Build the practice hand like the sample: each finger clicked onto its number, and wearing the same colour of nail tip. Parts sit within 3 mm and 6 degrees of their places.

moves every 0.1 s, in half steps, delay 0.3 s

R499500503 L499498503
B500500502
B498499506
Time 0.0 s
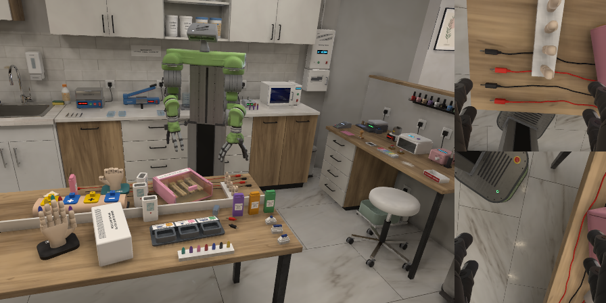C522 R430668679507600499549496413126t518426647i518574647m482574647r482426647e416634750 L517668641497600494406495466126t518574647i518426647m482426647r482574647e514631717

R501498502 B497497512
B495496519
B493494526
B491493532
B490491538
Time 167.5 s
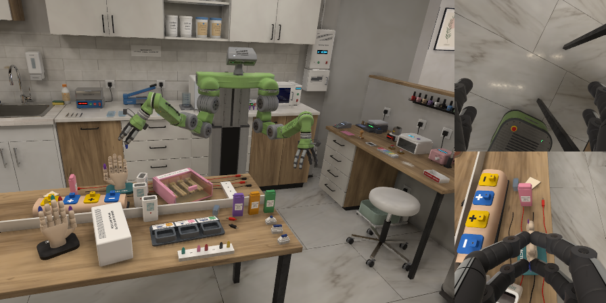C522 R376638613440577480470501595000t519494646i518507646m482506647r482491646e447630682 L619674644508596474424489436126t518574647i518426647m482426647r482574647e585652720

hold
hold
hold
R493522495
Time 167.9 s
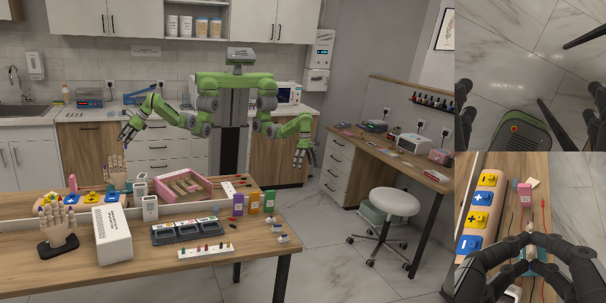C522 R376638613440578481470501595000t519494646i518507646m482506647r482491646e447630682 L618674644509596475424490436126t518574647i518426647m482426647r482574647e585652720

R488546486
R489562488
R494560494500498500500
R498548501
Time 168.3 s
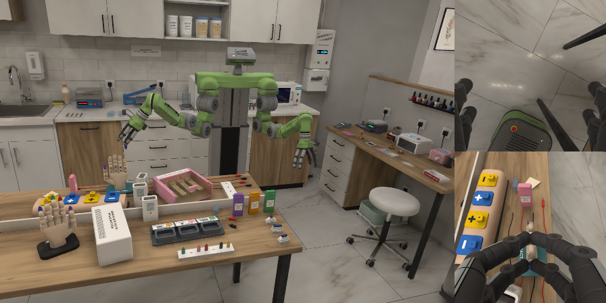C522 R375640612440578480470501595000t519494646i518507646m482506647r482491646e447631682 L618674644509596474424490436126t518574647i518426647m482426647r482574647e585652720

R502534504
R502516504
hold
hold
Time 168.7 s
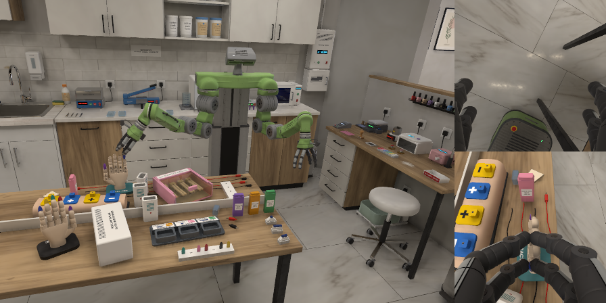C522 R373652610440578480470501595000t519494646i518507646m482506647r482491646e447637682 L618674644509596475424490436126t518574647i518426647m482426647r482574647e585652720

R503498505
R504498507
R503500505
R502500504
R502502504
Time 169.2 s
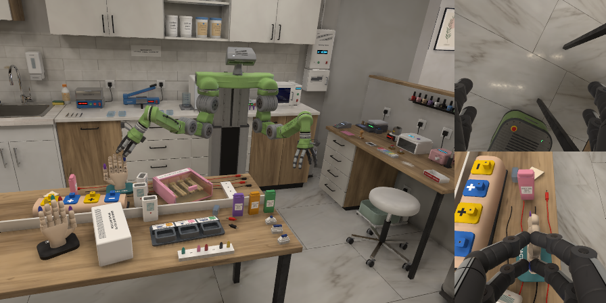C522 R373655611440578480469501595000t519494646i518507646m482506647r482491646e447638683 L618674644509596475424490436126t518574647i518426647m482426647r482574647e585652720

R501502502
R501504502
hold
R502502504
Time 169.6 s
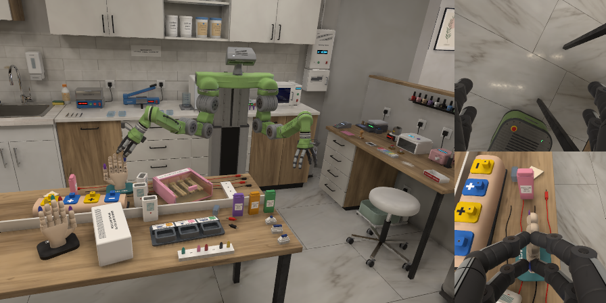C522 R374655611440578480470501595000t519494646i518507646m482506647r482491646e447639683 L618674644509596475424490436126t518574647i518426647m482426647r482574647e585652720

hold
hold
R499496503
R499492503
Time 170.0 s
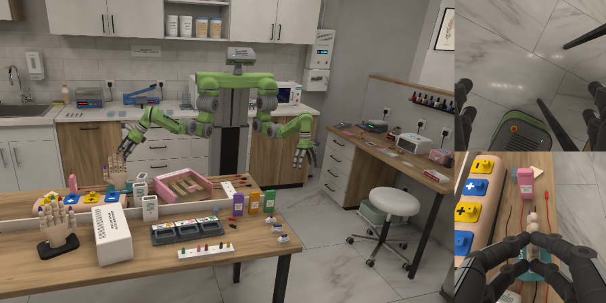C522 R374655611440578480470501595000t519494646i518507646m482506646r482491646e447639683 L619674644509596474424490436126t518574647i518426647m482426647r482574647e585652720

R501492502
hold
hold
R502496504
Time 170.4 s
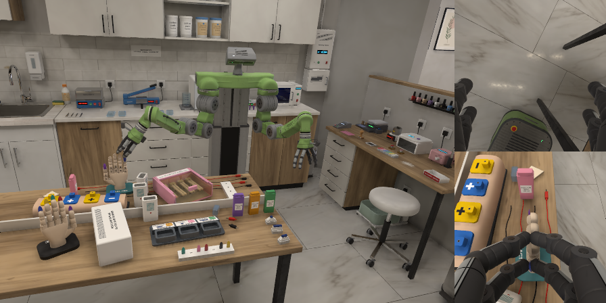C522 R374655611440578480470501595000t519494646i518507646m482506646r482491646e447639683 L618674644509596475424490436126t518574647i518426647m482426647r482574647e585652720

hold
hold
hold
R499498503
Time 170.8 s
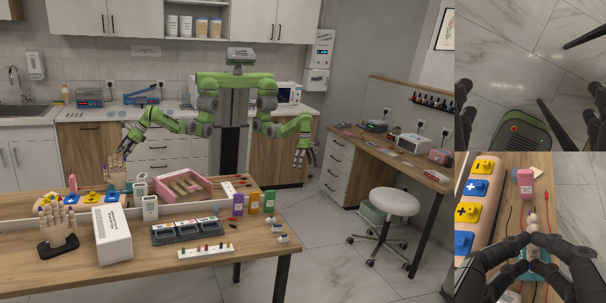C522 R374654611440578480470501595000t519494646i518507646m482506646r482491646e447638683 L618674644509596475424490436126t518574647i518426647m482426647r482574647e585652720

R497500504
hold
R500502504
R502502504
R502504504
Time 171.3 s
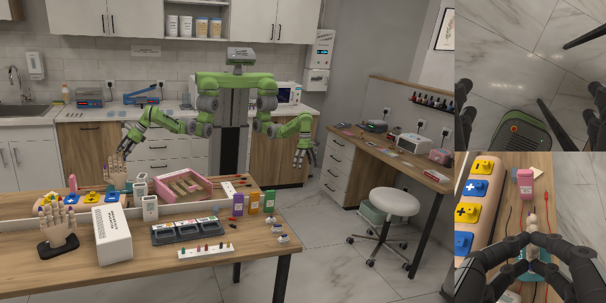C522 R373655611440578480470501595000t519494646i518507646m482506646r482491646e447638683 L618674644509596475424490436126t518574647i518426647m482426647r482574647e585652720

R501502502
R501502502
hold
R502500504
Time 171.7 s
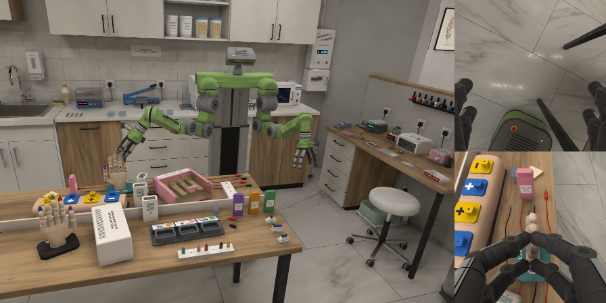C522 R373656611440578480470501595000t519494646i518507646m482506646r482491646e447639684 L618674644509596475424490436126t518574647i518426647m482426647r482574647e585652720

hold
hold
hold
hold
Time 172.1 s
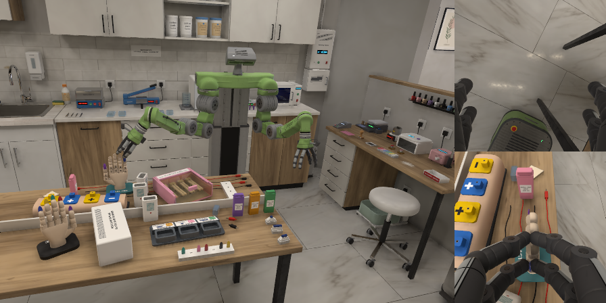C522 R373656611440578480470501595000t519494646i518507646m482506646r482491646e447639684 L618674644509596475424490436126t518574647i518426647m482426647r482574647e585652720

hold
R501500502
R501502502
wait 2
R502498504t500500499i500499500m500498499r500502499
Rt500494500i500504500m500504500r500497500
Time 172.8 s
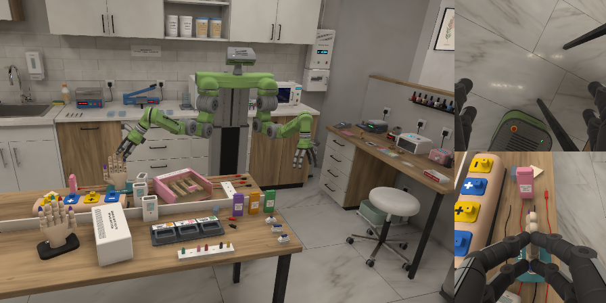C522 R373657611440578480470501595000t519494646i518507646m482506646r482491646e447639684 L618674644509596475424490436126t518574647i518426647m482426647r482574647e585652720

Rt500491501i500508501m500508500r500494500
Rm500508500r500494500
hold
Ri500502500
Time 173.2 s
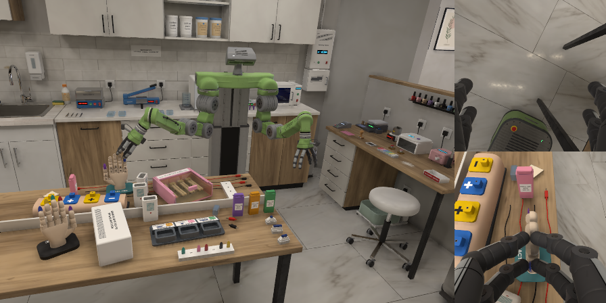C522 R373657611440578480470501595002t519491646i518509646m482509646r482490646e447640684 L618674644509596475424490436126t518574647i518426647m482426647r482574647e585652720

Rm500501500
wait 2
R503472501500496500500
R510450497500488500500
R531450485500464500500
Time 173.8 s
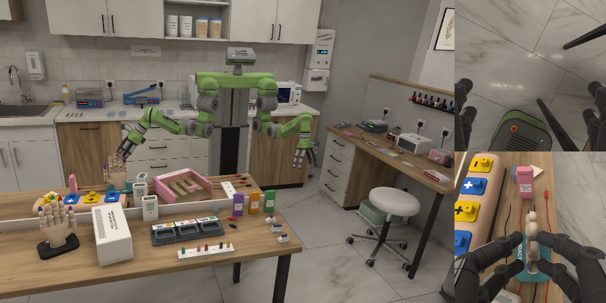C522 R373657611440578480470501595014t519485647i518515647m482515647r482485646e447640684 L618674644509596475424490436126t518574647i518426647m482426647r482574647e585652720

R553472471500440500500
R566492462499422498500
R570508457499414498500
R570520457499412498500
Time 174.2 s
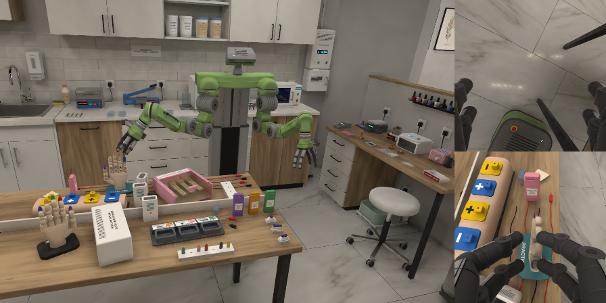C522 R376650609443578474459501591014t519485647i518515647m482515647r482485646e447637684 L618674644509596475424490436126t518574647i518426647m482426647r482574647e585652720

R571524454499412498500
R571526454499412498500
R571526454499412498500
R570526457500412496500
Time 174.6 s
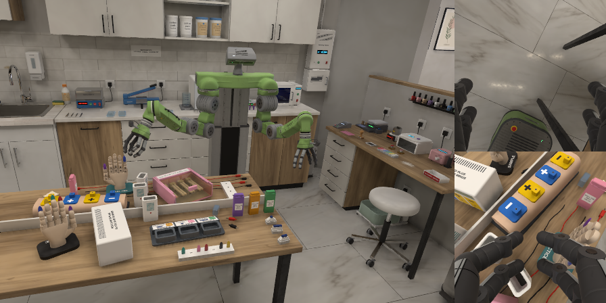C522 R390651600467578447416501554014t519485647i518515647m482515647r482484646e448640689 L619674644508596475424490436126t518574647i518426647m482426647r482574647e585652720

R570524457500410496500
R569524455499410498500
R569524455499412498500
R567522459499420498500
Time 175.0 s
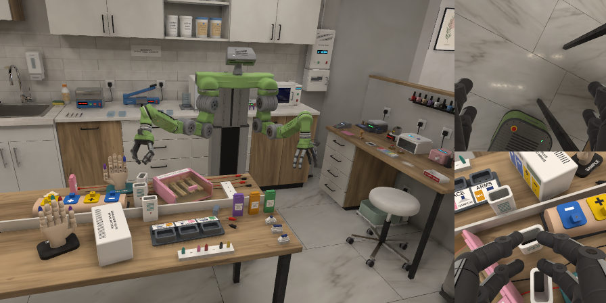C522 R406656590504579438400502496015t519485647i518515647m482515647r482484646e444639686 L619674644508596474424490436126t518574647i518426647m482426647r482574647e585652720

R559518466499430498500
R544514476499448498500
R533508484499464498500
R518502495500482500500
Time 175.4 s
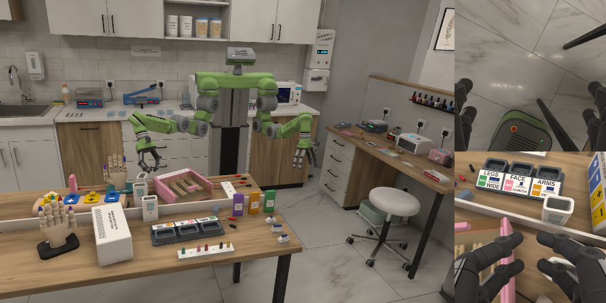C522 R420662581540578452421503439015t519485647i518515647m482515647r482484646e438631673 L618674644509596474424490436126t518574647i518426647m482426647r482574647e585652720

R507498501500494500500
hold
hold
hold
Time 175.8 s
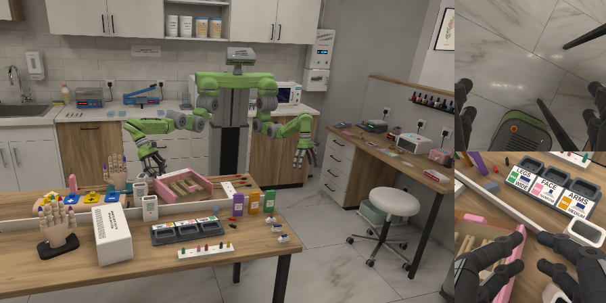C522 R428664577553578466442504419015t519485647i518515647m482515647r482484646e435623664 L618674644509596474424490436126t518574647i518426647m482426647r482574647e585652720

B500496504
B500489511
B501481521
B501473529
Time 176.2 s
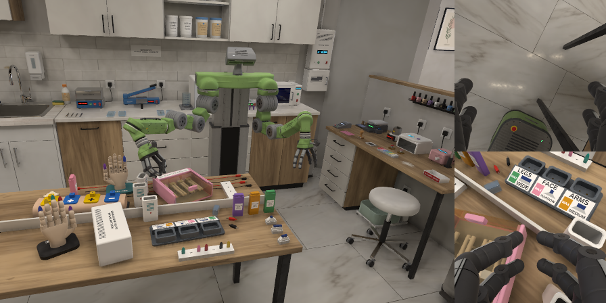C522 R428664577553578466442504419015t519485647i518515647m482515647r482484646e435623664 L618674644509596475424490436126t518574647i518426647m482426647r482574647e585652720

B502465536
B502458543
B503452550
B504447556
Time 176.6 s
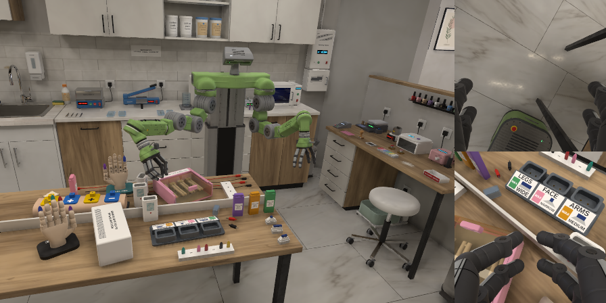C522 R432664569554578469447503415015t519485647i518515647m482515647r482484646e434623658 L618674649510596475429489431126t518574647i518426647m482426647r482574647e580652722

B505443561
B505440564
B505436567
B505435569
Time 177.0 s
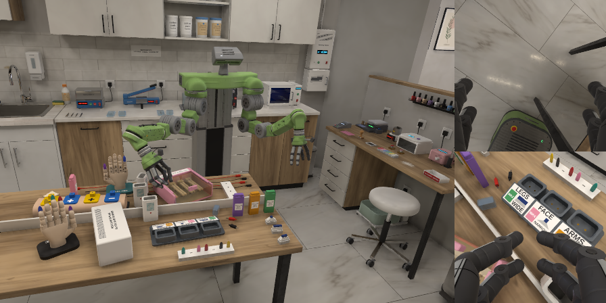C522 R441664552559578477460503408015t519485647i518515647m482515647r482484646e430623641 L614674658514596477439490421126t518574647i518426647m482426647r482574647e567652725

B506434570
B506435569
B505436567
B505439565
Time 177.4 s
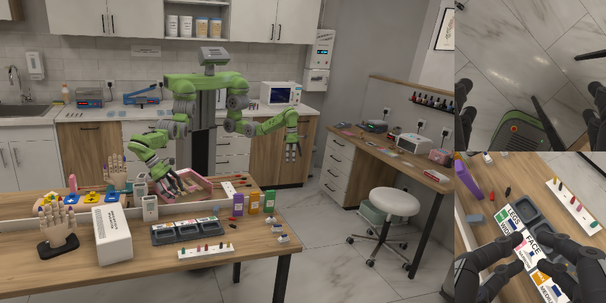C522 R458664532562578489479504402015t519485647i518515647m482515647r482484646e430623617 L606674669518596480456490411126t518574647i518426647m482426647r482574647e548652726

B504442562
B504447557
B503452550
B503458544
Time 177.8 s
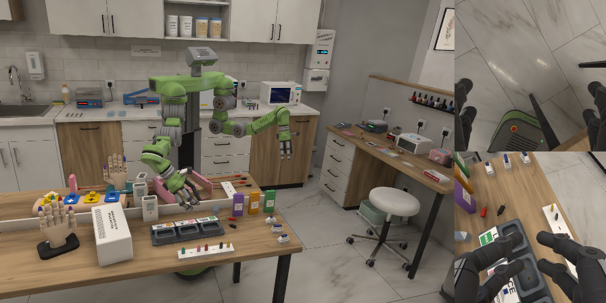C522 R478664515563578501498504400015t519485647i518515647m482515647r482484646e434623594 L598674678521596484474490404126t518574647i518426647m482426647r482574647e529653723

B502465537
B501472530
B501480522
B500488513
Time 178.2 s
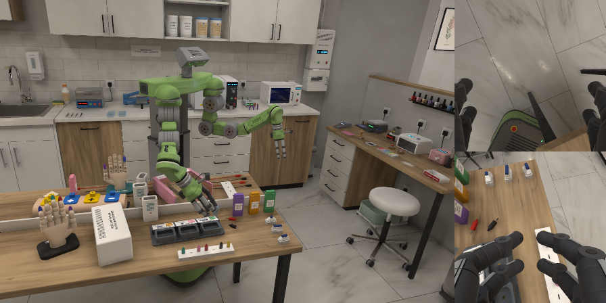C522 R494664505562578510512504401015t519485647i518515647m482515647r482484646e440623577 L590674684524596487487490401126t518574647i518426647m482426647r482574647e515653718

B500494507
B501490511
B503481521
B504474528
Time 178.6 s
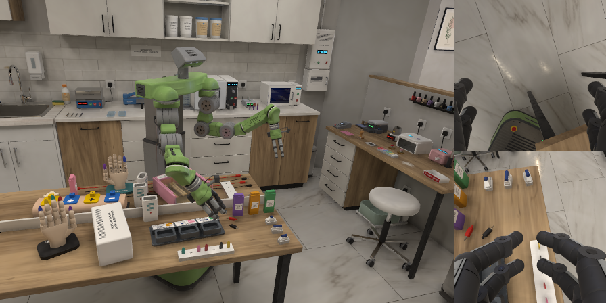C522 R502664502561578514517504402015t519485647i518515647m482515647r482484646e444623569 L587674686524596488493490401126t518574647i518426647m482426647r482574647e509653716

B503480521
hold
hold
hold
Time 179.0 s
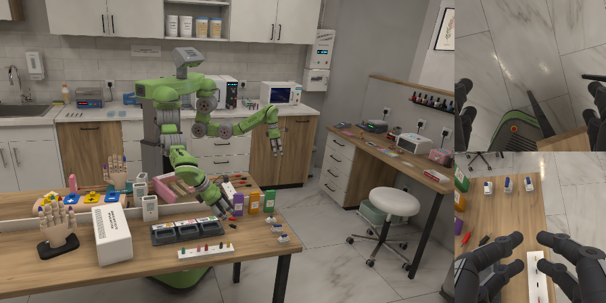C522 R510664501560578517523503403015t519485647i518515647m482515647r482484646e448623564 L584674689525596489499489401126t518574647i518426647m482426647r482574647e505652714

hold
hold
hold
hold
